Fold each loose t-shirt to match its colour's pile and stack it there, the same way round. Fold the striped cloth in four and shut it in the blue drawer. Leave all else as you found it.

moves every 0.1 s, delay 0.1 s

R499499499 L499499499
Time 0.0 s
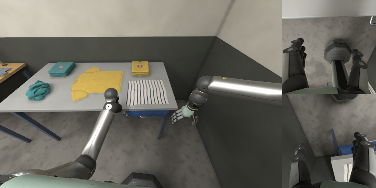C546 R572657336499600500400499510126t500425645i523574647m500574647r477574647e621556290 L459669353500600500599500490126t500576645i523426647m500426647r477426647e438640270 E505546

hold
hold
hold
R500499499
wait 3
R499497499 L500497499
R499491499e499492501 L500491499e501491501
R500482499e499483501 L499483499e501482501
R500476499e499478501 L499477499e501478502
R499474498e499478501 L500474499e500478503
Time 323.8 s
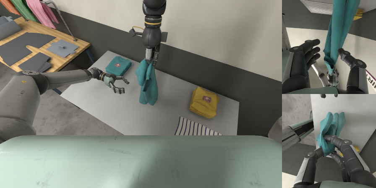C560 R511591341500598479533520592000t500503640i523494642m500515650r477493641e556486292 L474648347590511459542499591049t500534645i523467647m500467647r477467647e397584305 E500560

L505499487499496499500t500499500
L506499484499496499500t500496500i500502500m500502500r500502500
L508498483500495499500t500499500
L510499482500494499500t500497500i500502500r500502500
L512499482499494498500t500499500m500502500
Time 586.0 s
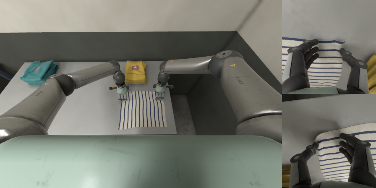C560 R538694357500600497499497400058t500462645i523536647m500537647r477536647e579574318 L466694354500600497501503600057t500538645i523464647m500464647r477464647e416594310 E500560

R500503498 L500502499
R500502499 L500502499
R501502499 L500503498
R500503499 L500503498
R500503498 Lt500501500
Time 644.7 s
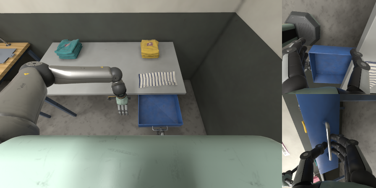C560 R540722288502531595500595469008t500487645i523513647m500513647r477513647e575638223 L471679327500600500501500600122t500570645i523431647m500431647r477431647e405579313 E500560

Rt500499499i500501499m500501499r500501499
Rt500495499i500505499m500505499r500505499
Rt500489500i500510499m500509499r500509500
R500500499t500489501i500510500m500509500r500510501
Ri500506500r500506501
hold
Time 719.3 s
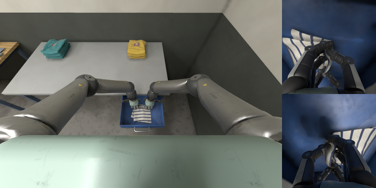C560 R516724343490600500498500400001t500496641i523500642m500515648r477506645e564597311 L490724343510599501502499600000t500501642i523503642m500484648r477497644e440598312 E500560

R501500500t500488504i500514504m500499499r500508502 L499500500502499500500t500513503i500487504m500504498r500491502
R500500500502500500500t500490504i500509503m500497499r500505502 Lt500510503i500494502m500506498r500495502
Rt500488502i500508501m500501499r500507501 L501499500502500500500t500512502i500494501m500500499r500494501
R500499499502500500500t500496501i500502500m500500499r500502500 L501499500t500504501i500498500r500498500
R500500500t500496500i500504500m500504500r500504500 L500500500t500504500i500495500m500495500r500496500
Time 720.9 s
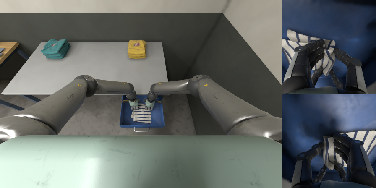C560 R516725344490599507498506400026t500478645i523521647m500521646r477521647e566597311 L490725345510599507502493600025t500522645i523479647m500479647r477479647e439598312 E500560

R499497503503500500500 L500497502503501499500
R499496503504500500500 L500496502504500499500
R499495503504500501500 L500495503504500500500
R500494501504500500500 L500494502504500500500
R501493501504500500500 L500493501504500500500
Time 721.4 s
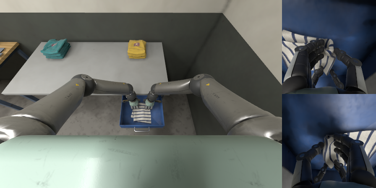C560 R516723346490599513498513401026t500477645i523521647m500521646r477521647e569596311 L490723347511599513502487599025t500522645i523479647m500479647r477479647e436597313 E500560

R500492501503500500500 L500492501503500500500
R500491500502500500500 L500491500502500500500
R500490500 L500490500502500500500
R500489500502500500500 L500489500
R500489500 L500489500501500500500
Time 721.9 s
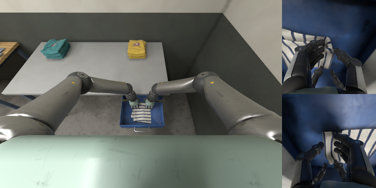C560 R516719347490598517498517402026t500477645i523521647m500521646r477521647e572593313 L490719348511598517502482598025t500522645i523479647m500479647r477479647e433593314 E500560

R500489499 L500489499501500500500
R500490500501500500500 L500489499501500500500
R500491499 L500490499
R500495498
hold
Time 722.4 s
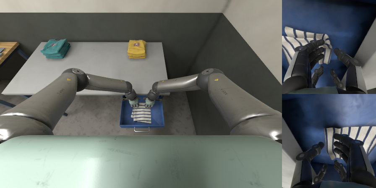C560 R516714347490598519497519402026t500477645i523521647m500521646r477521647e574590314 L490714348511598519502481598025t500522645i523479647m500479647r477479647e431591315 E500560

hold
L500499499
R500498498 Lt500501500i500499500m500499500
R502495495 L499497495
R504490493 L497496491499499501500
R506488491 L497495489497498501500m500499500r500499500
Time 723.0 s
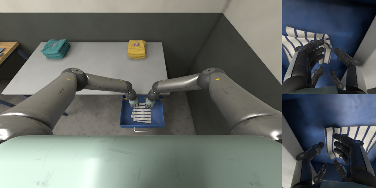C560 R517713346490598519498519402026t500477645i523521647m500521646r477521647e576589314 L489713346511598518502481598026t500523645i523479647m500479647r477479647e430590315 E500560

R507487489 L497495488497498501500
R507485487 L497495486497498501500t500502500i500499500m500499500r500498500
R508484486e514488501 L497496485496498502500t500501500r500499500e501496501
R509483486e516487500 L497496484496498502500t500502500i500498500m500498500r500498500
R510483485e516489499 L496497483496498502500t500501500i500499500m500499500r500499500
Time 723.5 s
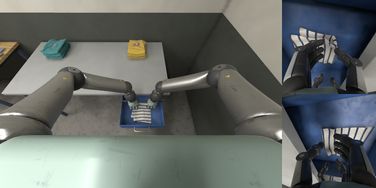C560 R521705340490598519497519402026t500477645i523521647m500521646r477521647e585584314 L488711340507599513499488599029t500524645i523478647m500478647r477478647e429589316 E500560

R511482485501500500500e517487499 L496499482496498502500t500502500i500498500m500498500r500498500
R511482484 L495500482496498501500t500501500i500500499m500499500r500500499
R512481484501500500500 L495501482497498501500t500503500i500498500m500498500r500498500
R512482484501500500500 L495503482497497502500t500501500i500499500m500499500r500499500
R512483485501500500500 L497504483497497502500t500503499i500497500m500498500r500497500
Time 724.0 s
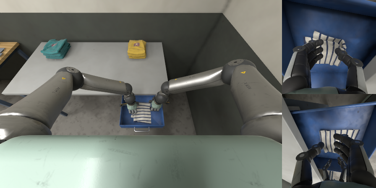C560 R527695332490597521497521402026t500477645i523521647m500521646r477521647e595577312 L485712330504600506495494600033t500526646i523476647m500475647r477476647e427590315 E500560

R512483485501500500500 L497505483497498501500t500500499i500499500m500499500r500499500
R511484485501500500500 L496506484497498501500t500502500i500497500m500497500r500497500
R511485486502500500500 L496506485497498501500t500501500i500499500m500499500r500499500
R510487488 L497506487497498501500t500503500i500497500m500498500r500498500
R509488489 L497507487t500502500i500499500
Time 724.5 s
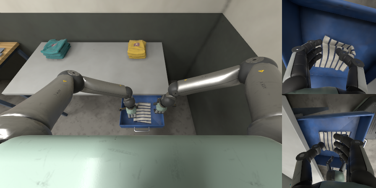C560 R534687324490597524497523403026t500477645i523521647m500521646r477521647e604572309 L483715322502600500491500600037t500528645i523473647m500473647r477473647e426593313 E500560

R509489490501500500500 L497507489498499501500t500502500i500498500m500498500r500498500
R507491491 L497506491498499501500
R504495494 L498502494
R501498498 L499500497
hold
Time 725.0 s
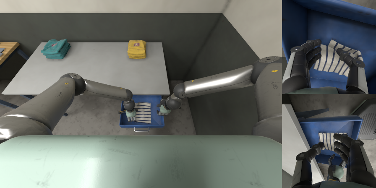C560 R537683320489596524497524403026t500477645i523521647m500521646r477521647e608570306 L482718318500600498489502599041t500530645i523471647m500471647r477471647e426595312 E500560

hold
hold
hold
L500502499
L500506499
L500508498
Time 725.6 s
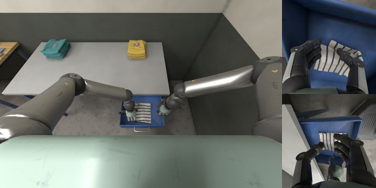C560 R537683320490596524497524403026t500477645i523521647m500521646r477521647e608570306 L482719318500600498489502599041t500530645i523471647m500471647r477471647e427596312 E500560

L500508499500499500500
L500509499
L500509499
L501508499
L500506500
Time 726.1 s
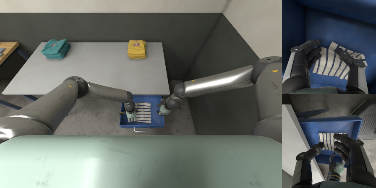C560 R537683320490596524497524403026t500477645i523521647m500521646r477521647e608570306 L482724317500600497488503599041t500530645i523471647m500471647r477471647e430599310 E500560

L500503499
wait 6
L499499499
hold
hold
hold
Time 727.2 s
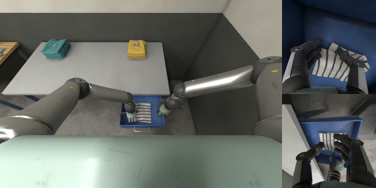C560 R537683320490596524497524403026t500477645i523521647m500521646r477521647e608570306 L482725318500600497488503599041t500530645i523471647m500471647r477471647e430600310 E500560

L499500499
L499501499
L499502499
hold
L500501499
L500501499
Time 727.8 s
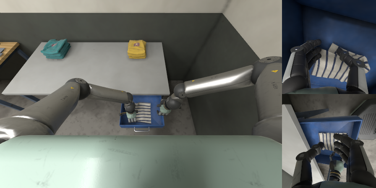C560 R537683320490596524497524403026t500477645i523521647m500521646r477521647e608570306 L482726318500600497488503599041t500530645i523471647m500471647r477471647e430601310 E500560

L499501499
L499501499
L499502499
hold
L500501500
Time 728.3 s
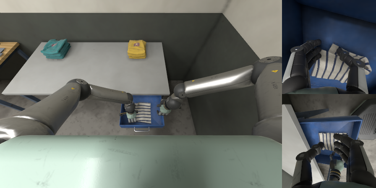C560 R537683320490596524497524403026t500477645i523521647m500521646r477521647e608570306 L482727317500600497488503599041t500530645i523471647m500471647r477471647e431601309 E500560

hold
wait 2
L499500499
L499501499
L499501499
L500501499
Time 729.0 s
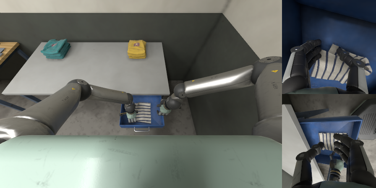C560 R537683320490596524497524403026t500477645i523521647m500521646r477521647e608570306 L482728318500600497488503599041t500530645i523471647m500471647r477471647e431602309 E500560

hold
L500500499
L500501499
hold
hold
Lt500501500
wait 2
Lt500499500i500501500m500502500r500501500
L499501498t500495499i500503499m500503499r500503499
L499501497t500491498i500505499m500505499r500505499
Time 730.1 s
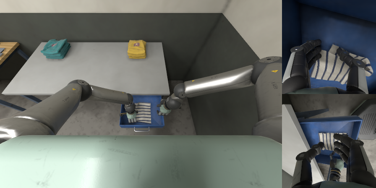C560 R537683321490596524497524403026t500477645i523521647m500521646r477521647e608570307 L482729318500600498488502599039t500529645i523472647m500472647r477472646e431602309 E500560

L500501496t500486496i500508498m500507498r500507498
Lt500484495i500509498m500509498r500509498
L500500497t500488497i500507499m500508499
L500500497t500492498i500505499m500506499r500506499
L500501497t500497500i500503500r500504500
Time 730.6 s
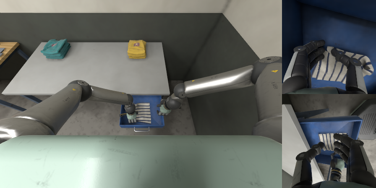C560 R537683320490596524497524403026t500477645i523521647m500521646r477521647e608570306 L482729316500600497488503599012t500512640i523482644m500483645r477482644e431603309 E500560

L500501497t500500502i500502501m500502501r500503501
L499500497t500502502r500501501
L499500497
L499501497t500502501i500501500r500500501
Lt500500501i500501500m500501500
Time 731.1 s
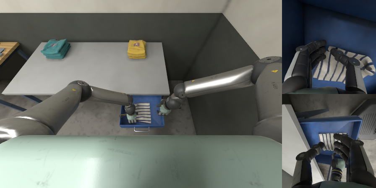C560 R537683321490596524497524403026t500477645i523521647m500521646r477521647e608570307 L483729315500600497488503599011t500513642i523484645m500485646r477486644e431603308 E500560

L499501497
L500501496t500496499i500503499m500503499r500501500
Lt500494498i500504499m500504499r500503500
L499501497
L499501498t500497500r500501501
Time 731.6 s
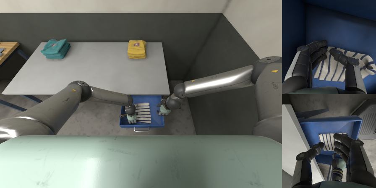C560 R537683321490596524497524403026t500477645i523521647m500521646r477521647e608570307 L483730314501600497488503599003t500509641i523488645m500488645r477489644e431603308 E500560

Lt500500501i500501500m500501500
Lt500502502i500500501m500500501r500499502
Lt500503502r500498502
Lt500503502i500499501m500499501
Lt500503502
L499499500t500504502r500497502
L499497500500500501500
L499495500t500504501m500499500
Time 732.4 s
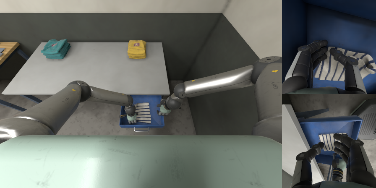C560 R537683321490596524497524403026t500477645i523521647m500521646r477521647e608570307 L483729314500600497488503599006t500512644i523488646m500488646r477488646e431603309 E500560

L499492499500500501500t500505501i500497501m500497501r500496501
L499490499t500505501i500496501m500496501r500496501
L500488500t500508501i500492501m500492501r500493501
L500488500501501500500t500504500i500497500m500496500r500497500
L499488500501502500500t500505500i500495500m500495500r500495500
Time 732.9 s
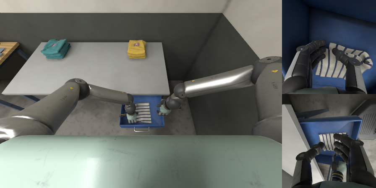C560 R537683320490596524497524403026t500477645i523521647m500521646r477521647e608570306 L483724314499600498489502599020t500519645i523482647m500482647r477482647e429600310 E500560

L500488501501502500500t500502500i500499500m500498500r500498500
L500487503501502500500t500505500i500495500m500496500r500495500
L500488503t500503500i500497500m500498500r500497500
L499489503500502500500t500505500i500495500m500495500r500495500
L499490504501502500500t500502500i500498500m500498500r500498500
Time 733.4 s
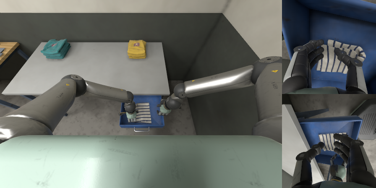C560 R537683320490596524497524403026t500477645i523521647m500521646r477521647e608570306 L483717316499600499492501600029t500524645i523477647m500478647r477477647e427596312 E500560

L500490504t500505500i500496500m500495500r500496500
L500491503500501500500t500503500i500498500m500498500r500498500
L500492504500502500500t500505500i500495500m500495500r500495500
L500495503t500507500i500493500m500493500r500493500
hold
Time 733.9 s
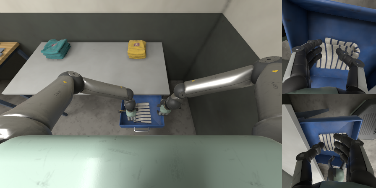C560 R537683320490596524497524403026t500477645i523521647m500521646r477521647e608570306 L483713318499600500495500600041t500530645i523471647m500471647r477471647e426593313 E500560

Li500496500
hold
hold
L500499501501500500500t500499500i500501500m500501500r500501500
L501500504501501500500t500498500i500502500m500502500r500502500
L501501505501501500500i500501500
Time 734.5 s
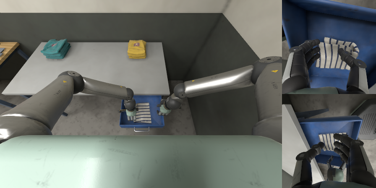C560 R537683320490596524497524403026t500477645i523521647m500521646r477521647e608570306 L483713319499600501496499600047t500533645i523468647m500468647r477468647e427593314 E500560

L501501505502501500500t500493499i500504499m500504499r500504499
L501502506502502499500t500497500i500503500m500503500r500503500
L501502506502502499500t500495500i500505500m500505500r500505500
L501503506t500496500i500504500m500505500r500505500
L501503507502502500500t500495500i500505500m500505500r500505500
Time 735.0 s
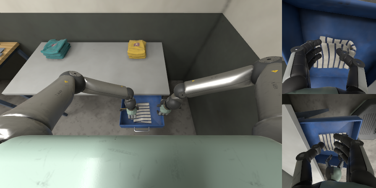C560 R537683320490596524497524403026t500477645i523521647m500521646r477521647e608570306 L484715323500600503498497600036t500528645i523473646m500474647r477474647e428593314 E500560

L501504507502502500500t500495500i500505500m500505500r500505500
L501504506502502500500t500496500i500505500m500505500r500505500
L502505506t500496500i500505500m500505500r500504500
L502505507502501500500t500496499i500502499m500502499r500502499
L501506507t500489496i500505498m500506498r500506498
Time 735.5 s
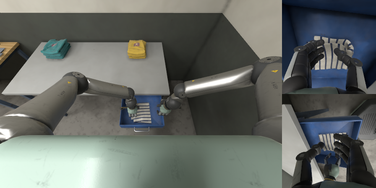C560 R537683320490596524497524403026t500477645i523521647m500521646r477521647e608570306 L485718327500600507501493600024t500522645i523480646m500480646r477480646e431595313 E500560

L501507506502500500500t500498500i500502500m500503500r500503500
L501507504t500498501i500502501m500503501r500503501
L500507502501501500500t500500502i500502501m500502501r500502501
L499507502501501500500t500501500i500499500m500499500r500500501
L499507501t500495498i500503499m500503499r500503499
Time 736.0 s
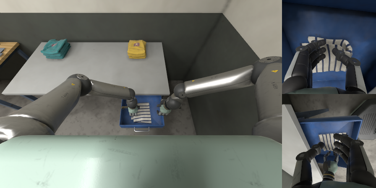C560 R537683320490596524497524403026t500477645i523521647m500521646r477521647e608570306 L486722330500600509502491600016t500518644i523483646m500484646r477484647e433597312 E500560

L500506500t500499500i500502500m500501500r500501500
L500506499t500497500m500502500r500503499
L499505499t500494498i500503499m500503499r500504499
L500504499t500501501i500500501m500500501r500499500
L500502500i500500501m500499501
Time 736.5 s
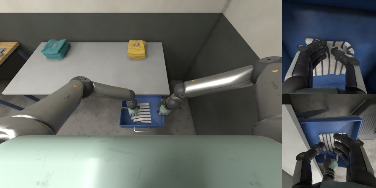C560 R537683320490596524497524403026t500477645i523521647m500521646r477521647e608570306 L486726330500600509502491600009t500513643i523486646m500487646r477487646e435599311 E500560

Lr500498501
hold
hold
L499500499
hold
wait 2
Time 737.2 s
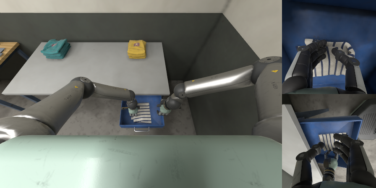C560 R537683320490596524497524403026t500477645i523521647m500521646r477521647e608570306 L486726330500600509502491600013t500516645i523485647m500485647r477485647e435600311 E500560

L500500499
hold
L500500499
L499501499
hold
hold
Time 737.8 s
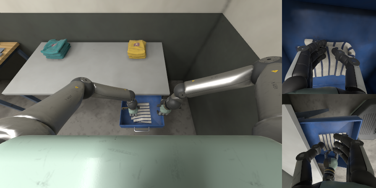C560 R537683320490596524497524403026t500477645i523521647m500521646r477521647e608570306 L486727330500600509502491600013t500516645i523485647m500485647r477485647e435600311 E500560

L500500500
hold
hold
L499499499
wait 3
L500500499
hold
L499500499
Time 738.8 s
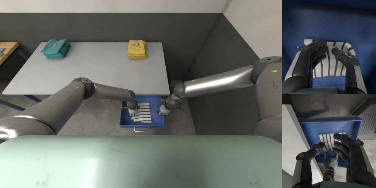C560 R537683320490596524497524403026t500477645i523521647m500521646r477521647e608570306 L486727330500600509502491600013t500516645i523485647m500485647r477485647e435600311 E500560

L499500499
hold
L500500499
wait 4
L499500500
L499501500
hold
L500500499
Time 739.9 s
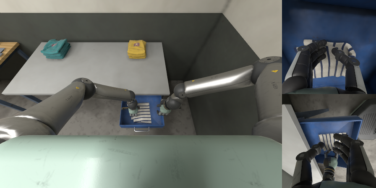C560 R537683320490596524497524403026t500477645i523521647m500521646r477521647e608570306 L486728330500600509502491600013t500516645i523485647m500485647r477485647e436601310 E500560

L500500499
hold
L499500499
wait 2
Lt500502501i500499500m500498500r500498500
L499500500t500503501i500498500m500496500r500496500
L500500502t500502500i500499500r500497500
L500500502t500504500i500496500m500493500r500494500
L499500502t500501500i500499500m500496500r500497500
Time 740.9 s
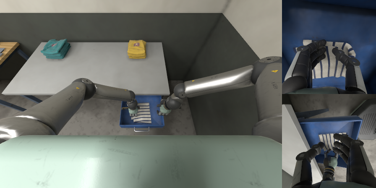C560 R537683320490596524497524403026t500477645i523521647m500521646r477521647e608570306 L486728331500600509502491600017t500518645i523484647m500483646r477483646e436601310 E500560

L499500503t500504500i500496500m500494500r500494500
L500500503t500502500i500498500
L500500502t500505500i500495500m500493500r500493500
L500500502t500503500i500498500m500496501r500496501
L500500502t500505500i500496500m500493501r500494501
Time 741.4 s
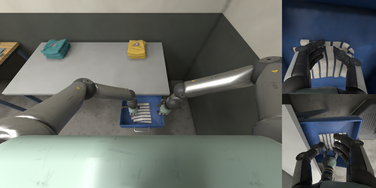C560 R537683320490596524497524403026t500477645i523521647m500521646r477521647e608570307 L486728333500600509502491600028t500522645i523479647m500477646r477476646e437601310 E500560

L500500502t500503500i500498500m500496501r500496501
L500500502t500506500i500495500m500493500r500493501
L500500502t500502500i500498500m500496501r500496501
L500500503t500505500i500496500m500493500r500494500
L500500502t500502500i500498500m500496501r500496501
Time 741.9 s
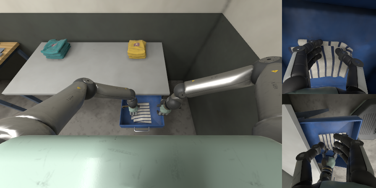C560 R537683321490596524497524403026t500477645i523521647m500521646r477521647e608570307 L486728334500600509502491600038t500527645i523474647m500471647r477471647e438601311 E500560

L500500502t500506500i500495500m500493500r500494500
L500500502t500504500i500498499m500496500r500497500
L500501502t500506500i500495500m500494500r500494500
L500500502i500498500m500497500r500497500
L499500502t500508500i500495500m500494500r500495500
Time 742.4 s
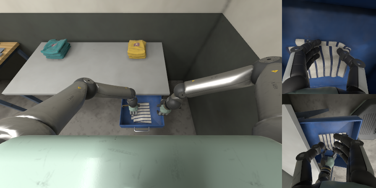C560 R537683320490596524497524403026t500477645i523521647m500521646r477521647e608570307 L486728336500600509502492600049t500532645i523469647m500465646r477465646e438600311 E500560

L500500502t500506500i500497500m500496500r500497500
L500500502t500509499i500495500m500493500r500495500
L499500502t500505500m500495500
L499500502t500508500i500494500m500492500r500494501
L499500503i500497500m500495500r500495501
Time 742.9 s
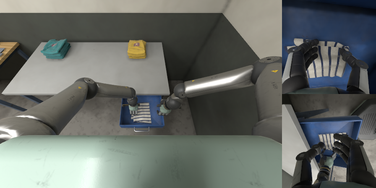C560 R537683320490596524497524403026t500477645i523521647m500521646r477521647e608570306 L486728337500600508502492600062t500539645i523464647m500460646r477460646e439600311 E500560

L500500503t500510500i500494500m500492500r500492500
L500500503t500508500i500497500m500496500r500494500
L500500502t500512500i500495500m500493500r500491500
L499500502t500510500i500498500m500496501
L499500502t500513499i500495500m500493500r500489500
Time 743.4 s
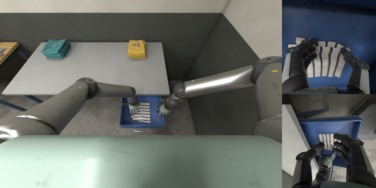C560 R537683320490596524497524403026t500477645i523521647m500521646r477521647e608570306 L486728339500600508502492600072t500544645i523457647m500454646r477456646e440600311 E500560

L500500503t500517499i500492500m500489500r500485500
Lt500522498i500490500m500484499r500481499
Lt500522498m500485499r500482499
Lt500520497m500487499r500485498
Lt500519496r500488498
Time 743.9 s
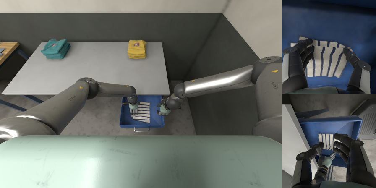C560 R537683321490596524497524403026t500477645i523521647m500521646r477521647e608570307 L486727340500600508502492600093t500555645i523447647m500444646r477444647e440600311 E500560

hold
L499501498t500493501m500497500
Lt500482503i500502500m500505501r500505502
Lt500477503i500504500m500510502r500510502
Lt500475501i500508500m500514502r500514502
